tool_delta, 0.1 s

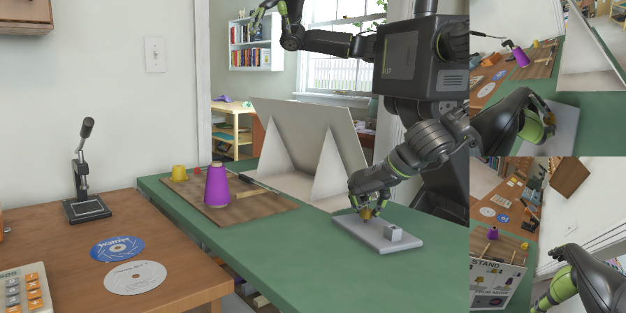R 121 -108 1225, 0 100 0, -98 0 -21, 96, tips 15 -12 123, 21 106 124, 4 106 125, -13 107 122, -28 104 102. L 297 316 754, 13 96 26, 89 0 -46, 11, tips 14 -28 124, 15 -64 125, 7 -45 63, -10 -43 56, -22 -42 51. Base. Camera 361, 0 24 97, 100 1 0

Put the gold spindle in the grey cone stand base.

R500500500500500500500 L499499504500500500489t502480494i503519493m500500500r500500500l500500500
